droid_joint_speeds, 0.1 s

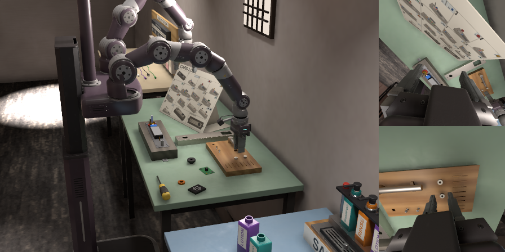R joints 3 64 23 58 0 34 -9, 549 -213 76, 1 0 -100, 11 -99 0, 30. L joints 15 26 6 107 0 41 32, 434 288 314, -1 -1 -100, 73 -68 0, 94. Torso joints 858. Base. Camera -131 -1965 938, 23 90 -38, 97 -25 0

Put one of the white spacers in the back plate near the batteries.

[-0.01, -0.04, 0.16, 0.14, 0.00, -0.26, 0.01, 0.68, 0.00, 0.00, 0.00, 0.00, 0.00, 0.00, 0.00, 0.00, 0.000, 0.000, 0.000, 0.00]
